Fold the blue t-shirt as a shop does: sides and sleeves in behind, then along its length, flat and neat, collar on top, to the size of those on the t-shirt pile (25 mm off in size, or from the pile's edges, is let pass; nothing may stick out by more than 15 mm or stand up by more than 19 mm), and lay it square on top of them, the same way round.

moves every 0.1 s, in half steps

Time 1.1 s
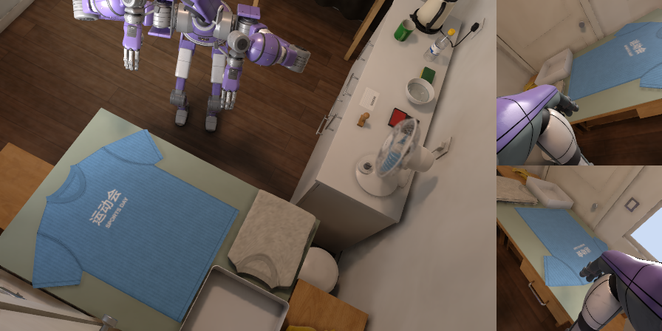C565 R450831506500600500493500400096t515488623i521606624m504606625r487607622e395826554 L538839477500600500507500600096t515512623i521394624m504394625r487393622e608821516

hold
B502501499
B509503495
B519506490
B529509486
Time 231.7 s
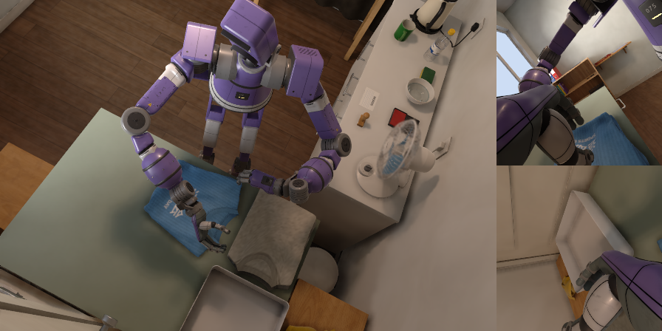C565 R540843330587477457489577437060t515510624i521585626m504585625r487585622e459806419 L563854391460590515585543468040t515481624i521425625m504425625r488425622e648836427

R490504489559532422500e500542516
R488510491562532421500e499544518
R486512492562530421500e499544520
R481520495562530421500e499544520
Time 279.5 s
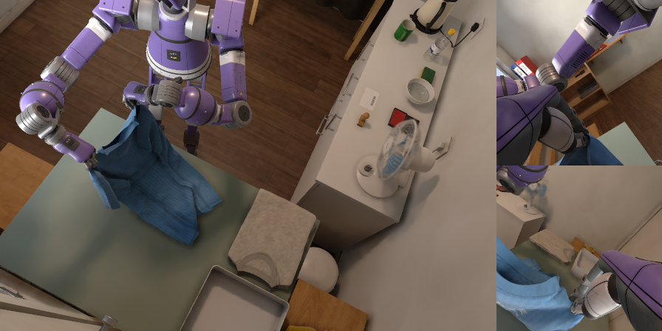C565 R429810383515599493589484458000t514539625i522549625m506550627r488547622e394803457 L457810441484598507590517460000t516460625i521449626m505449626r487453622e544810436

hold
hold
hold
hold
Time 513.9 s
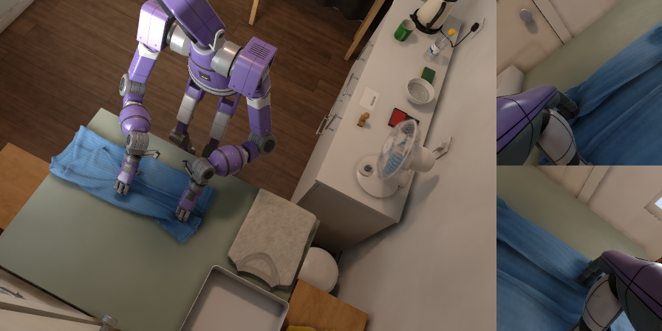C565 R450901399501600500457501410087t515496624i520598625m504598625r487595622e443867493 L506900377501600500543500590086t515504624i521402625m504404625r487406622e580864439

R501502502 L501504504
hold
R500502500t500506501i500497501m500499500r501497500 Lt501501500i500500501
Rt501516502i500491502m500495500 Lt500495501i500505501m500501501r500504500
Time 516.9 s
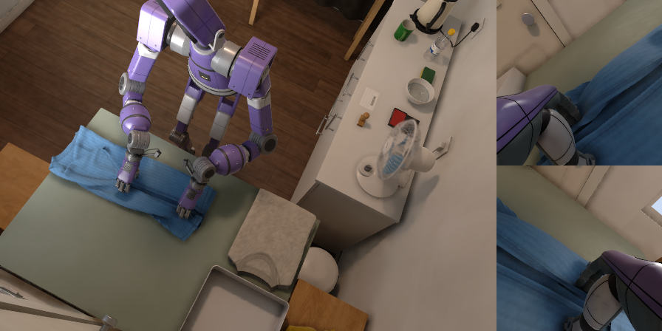C565 R450900399499600498457498410054t515515625i521584626m504584625r487580622e443867495 L506900378499600498543502590057t515487624i521416626m504415625r487419622e581864440

Rt500480500i500514500m500514500r501518499 Lt500518500i500486499m500486500r500482499
Rt500481498m500511499r500512499 Lt501518499i500489499m500489500
Rt500484497 L503508503t501516498i500495499m500493499
Rt501487497 Lt501514498i500499500
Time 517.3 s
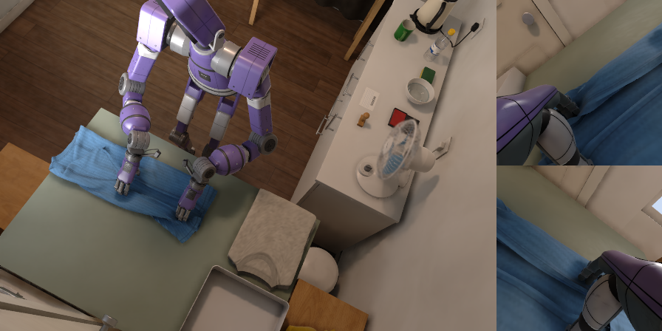C565 R450901399499600498457498410087t515496625i521598626m504599625r487598621e443867494 L506900378499600498543502590088t515503625i521400625m504400625r487402621e581864440

Rt501488497i500502500m500503500r500502500 Lt501513497i501500500m500495499r500497500
Ri500503500m500503500r500502500 Li500500501
R501504504m500503500r500502500 L503506505t500508497i500498500m500495500r500496500
R501504504t501496498i500504499m500504500r500503500 Lt500507497i500499500m500499500r500498500
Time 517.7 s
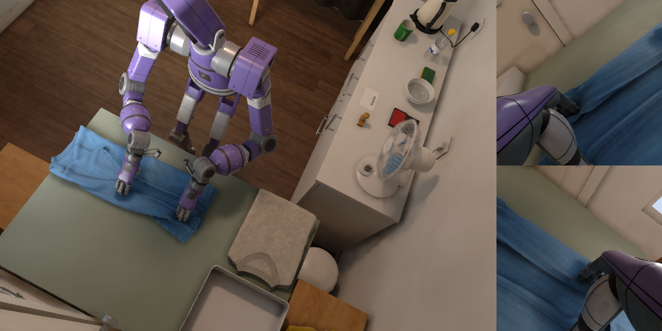C565 R450901400499600498457498410096t515486622i521601626m504602625r487601621e443867495 L506901378499600498543502590096t516513623i521399626m504396624r487399621e581864441

R501504504t500498499i500504499m500504500r500503500 L505504505t500498501i500504500m500504501r500503500
R501502504i500505498m500505500r500504500 L505504505t500494502r500503500
R501502504t500501500i500502499m500503500r500501500 L505504505i500499500m500502501r500500501
R501502504t500499500i500503499m500506500r500503500 L503506505t499498501i500493498m500496500r500494500
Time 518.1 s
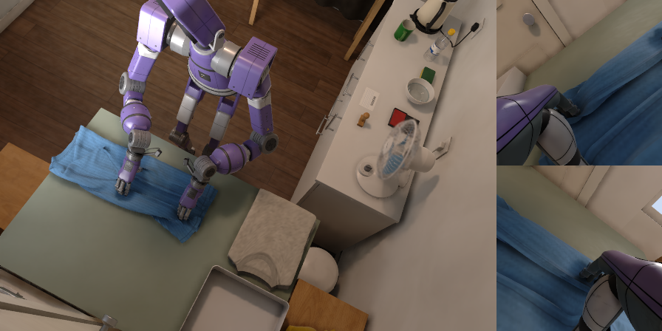C565 R450901401499600498457498410096t515485622i521604625m504606625r487604621e443867496 L507901379499600498543503590096t516512623i521403627m504398625r487400622e582864441

R501502504i500504499 L503506505t499500500i500491497m500495500r500494500
R501504504t501500499 L503506505i500492497m500496500r500495500
R501502504t501502500i500501500 L505506505m500497500
R501502502i500499500 Li500497499
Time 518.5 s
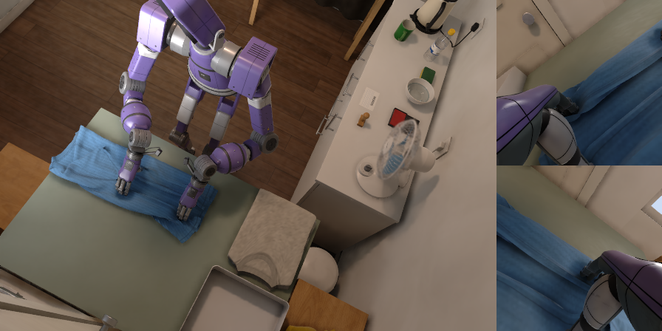C565 R451901401499600498457498410096t516485622i521607624m504610625r487607621e443868497 L507901380499600498543502590096t515511623i521396625m504394625r487393622e582864442

Rt501502501m499500500 Lm500498500
Rm499498500 Lt499503499
Rt500502501
Ri500504499m500497501
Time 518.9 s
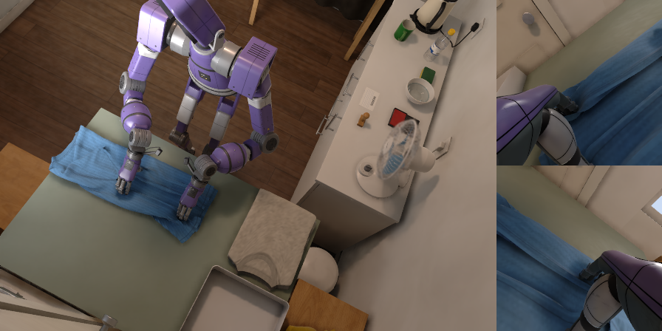C565 R451901402499600498457498410096t516486622i521603625m504609625r487607621e443868497 L507901380499600498543502590096t515511623i521394624m504393625r487393622e582864442

hold
Rt502502501i500504499m500497501 Lm501500500
Ri500504499m500496500
Rt504502501i500502499 Lm500501500
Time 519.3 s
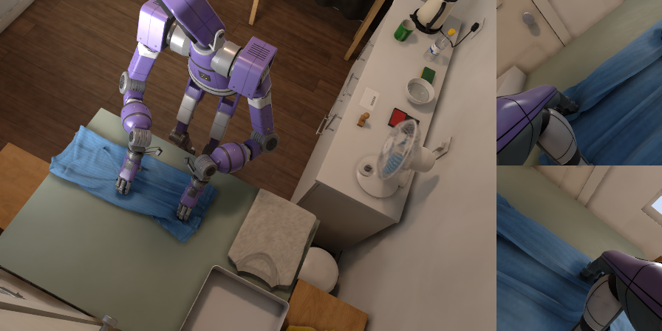C565 R451901402499600498457498410096t516486622i521607624m504608625r487607621e443868497 L507901380499600498543502590096t515512623i521394624m504393625r487393622e582864442

R500498500t502503500i500499500 L502500501
R500490500m500497500 L501492502
R500484500 L502486501
R502480501t499503501i500501500m500497500r500497500 L502482501t500499500i500502501m500502500r500502500
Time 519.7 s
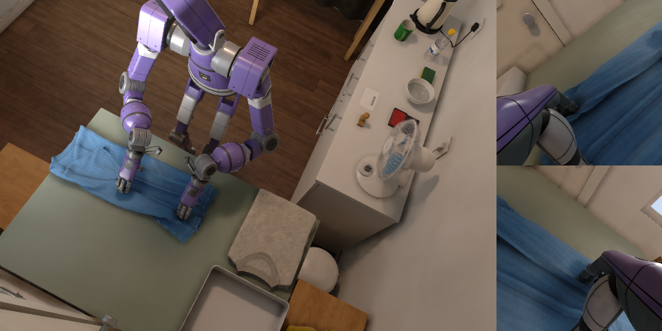C565 R451899402499600498457498410096t518490623i521602625m504604625r487607621e442868496 L507899380499600498543502590096t515513623i521394624m504393625r487393622e583864442

R507480504t498502501 L505480505t500495502i500503501r500506500
R514476510t497504502i500498500m500496500r500495500 L512476511t501479505i500512504m500508501r500507500
R519476513502500499500 L517476515502500499500t500495501i500502501m500504500r500502500
R523476516t499505501i500499500m500498500 L516476517t500495501i500502501m500501500r500504500
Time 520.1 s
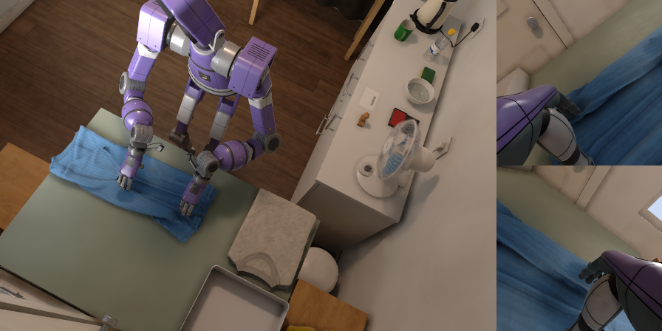C565 R453894404500600498457498410092t515493624i521600626m504601625r487602621e443868496 L510895382499600498543502590085t515501626i521402626m504399626r487399622e585863442

R521476514t500503500i500498500r500496500 L515476514502500499500t500491501i500505501m500501500
R519478513t500507501i500497501m500498500r500494500 L515476514t500501499i500502500m500504500r500503500
R521484516502500499500t500499500i500499500r500499500 L516482517i500505499r500504500e521490499
R520492518t500503499i500495499m500493500r500495500 L518492519t500506498i500501498m500505500r500504500
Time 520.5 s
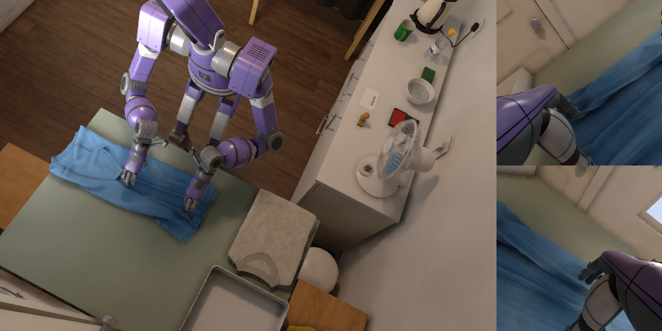C565 R458890407500600499457499410085t515498625i521598626m504599625r487597621e444868496 L513890386500600499543501590082t515501625i521406628m504402626r487402622e588862442

R523496516t500502499i500491499r500495500 L516498519t500500499m500505500r500504500
R521498516i500497499m500495500 L514498518t500497500i500499499m500505500r500504500
R514498510t500505500i500496500m500495500r500496500 L509500513t500497500i500502500m500505500r500504500
Rt500510501i500495501r500497500 L505500505t500496500i500503500m500504500r500504500
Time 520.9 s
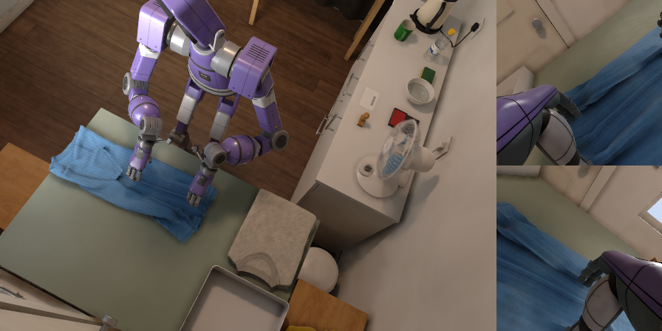C565 R461889410500600500457500410076t515501624i521592625m504592625r487592621e446869497 L516889389500600499543501590078t515500625i521408626m504407625r487408622e592861444

Rt500502500i500497500m500499500r500499500 Lm500503500
R500502500t500505500i500497500m500498500r500499500 Lt500497500
Rt500498499i500502499m500499500 Lt500493500i500503500m500503500
Rt500499500i500501500 Lt500501500i500499500m500501500
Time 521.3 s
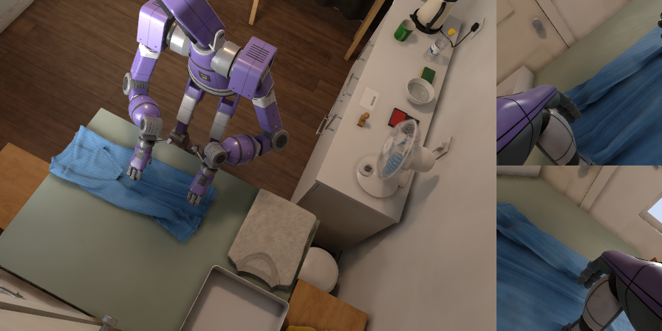C565 R462889410500600500457500410067t515507624i521588625m504589625r487590621e446869497 L516889389500600499543500590070t515496625i521411626m504411626r487410622e592861444

R494498500 L488506505i500498500m500498500r500498500
R476492504 L459516514502500499500
R461486506t500501500m500499500r500499500 L444526518
R454484509t500501500e466488510 L462534513
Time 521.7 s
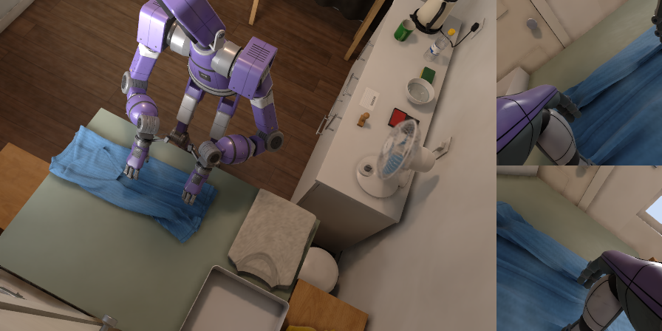C565 R458888411500600500457500410069t515504625i521589625m504589625r487590621e444869498 L509892392501600501543499590073t515497625i521409626m504409626r487408622e586864444

R454484509i500499500r500499500 L486538505
R456484509 L502534501
R455484507t500501500r500499500 L502528501
R455484507m500499500 L499520502
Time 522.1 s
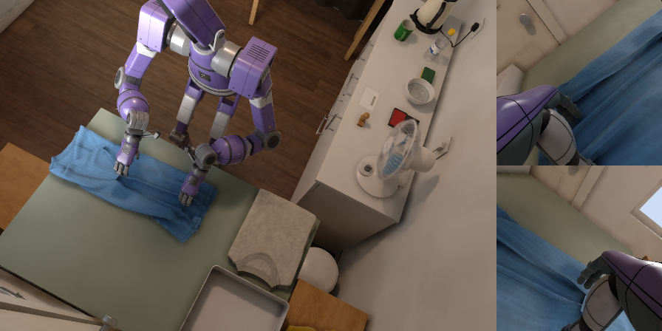C565 R448884412500600500457500410068t515505624i521588625m504588625r487589621e437866501 L508899392501600501543499590073t515498625i521409626m504409625r487408622e585865446

R454484509i500499500r500499500 L498516499
R456484509t500506500i500496500m500498500 L500510500t500501500i500498500
R457484507t500501500i500499500m500499500r500499500 L500506500i500499500r500501500
R455484507 Li500498500m500499500r500500499
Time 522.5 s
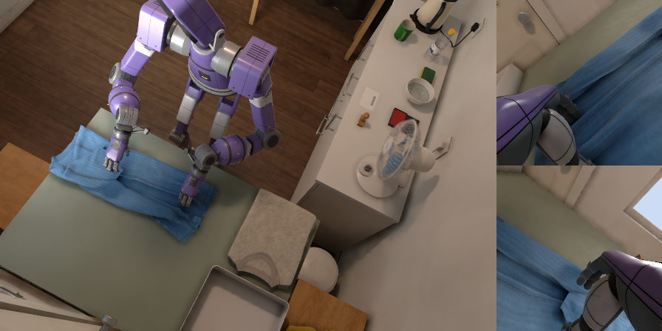C565 R439881414500600500457500410062t515509625i521586625m504587625r487588621e432864503 L508901392501600500543499590074t515498625i521409626m504409625r487408622e585865447

R453488506 L499506502t500503500i500497500m500496500r500497500
R454494509 L501506504i500496500m500495500r500495500
R456498509i500499500m500499500r500499500 L503506505t501505499i500495499m500493500r500494500
R454500509 L505506505t501507499i500495499m500492500r500496500
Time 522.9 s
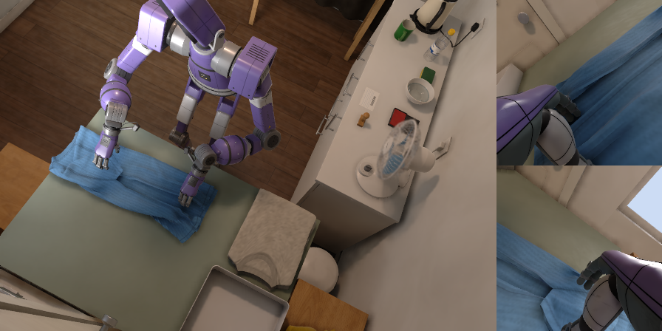C565 R429879416500600500457500410065t515507624i521587625m504587625r487587621e428862506 L507901392501600500543499590078t514499625i521405626m504407625r487404622e585865447

R453500506t500502500 L504506507t501509499i501494499m500491500r500496500
R455500507t500501500 Lt501510499i500495500m500491500r500497500
R454500509r500499500 L503506505i500499500
R454500509 L504506507t501508498i500498500m500491499r500497500
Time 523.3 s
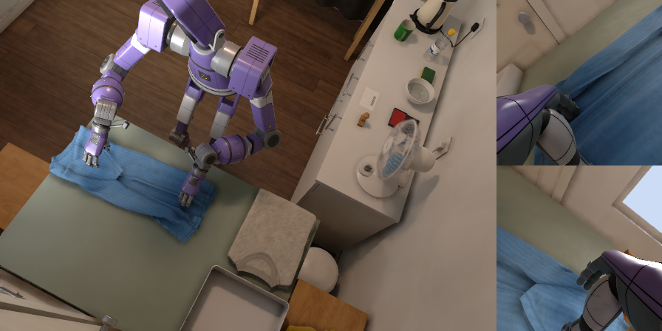C565 R420879417500600500457500410063t515508624i521586625m504586625r488587621e424859509 L508901393500600500543500590093t515507624i521399625m504400625r487400622e586865448

R454500509m500499500 Lt501507498i500498500m500491500r500496500
R454500509 L503504505t501507498i500497500m499491500r500496500
R454500509t500502500i500499500 L503504505t501506498i500498500m499493500r500497500
R455500507t500501500 L503504505t501505498i500497499m499492499r500497500
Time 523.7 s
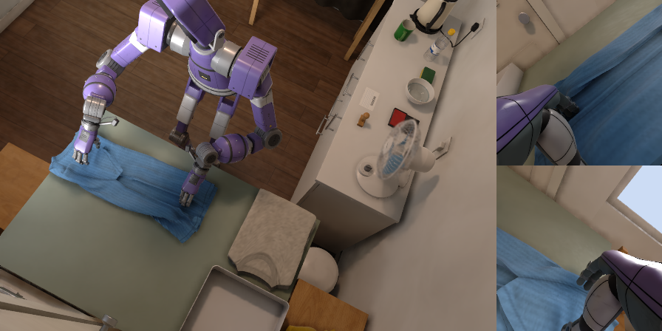C565 R410879419500600500457500410062t515508624i521586625m504585625r488586621e420857512 L508901394500600500543500590096t516514622i521396625m504393625r487396622e586866448

R455502507t500501500r500499500 L503504505t500503498m500493499
R455500507 L503504505t500500499i500498499m500495499
R454500509m500499500 L503504503t501497502m500498500
R454500509
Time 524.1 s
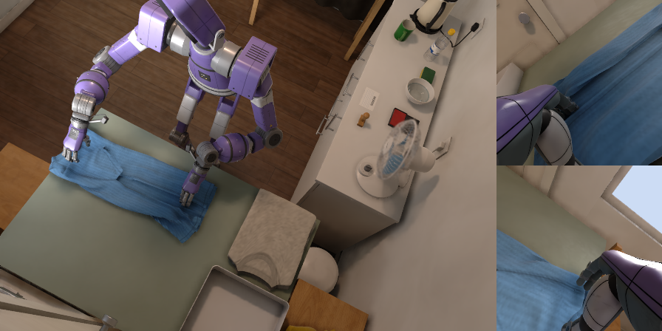C565 R401879421501600500457500410061t515509624i520585625m504585625r488585621e417854514 L509901395500600500543500590096t516516621i521396625m504388624r487394622e587866449

R461500508 L502502501t500497502m500501500
R481500503 Lt498497501m500502500
R494500500 Lm500503501
Lt498498501i500496499m500504501
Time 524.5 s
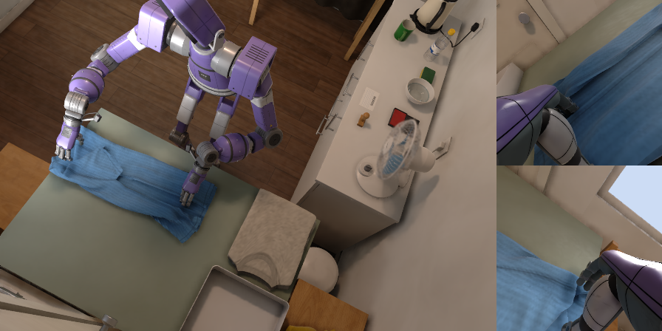C565 R395879422500600500457500410061t515509624i520585625m504585625r488585621e416853515 L509901395500600500543500590096t516513623i521397625m504389624r487394622e587865449

Lm501505501
Lt498498500i500496498m501506501
Li500498499
Lt499499500i500501500m500506501
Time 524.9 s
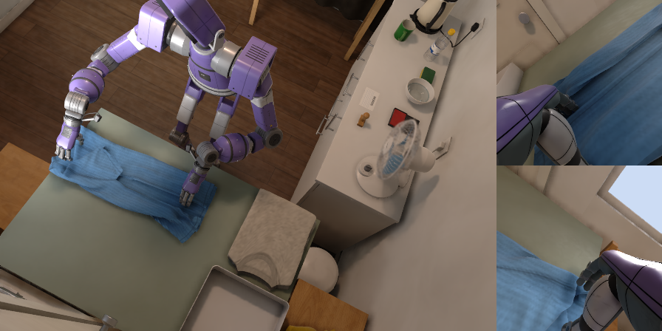C565 R395879422500600500457500410061t515509624i520585625m504585625r488585621e416853515 L509901395500600500543500590096t514511623i521393623m504391625r487394622e587865449

Li500501501m500506501
Lm500506501
Lm500506501
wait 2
Lt501500500
Lm500505502
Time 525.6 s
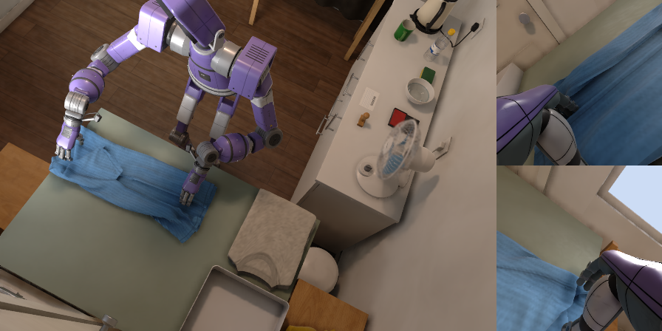C565 R395879422500600500457500410061t515509624i520585625m504585625r488585621e416853515 L509901395500600500543500590096t515512623i521394624m504394625r487394622e587865449

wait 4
Lm499504500
Lt500501500
hold
hold
Lm500503501
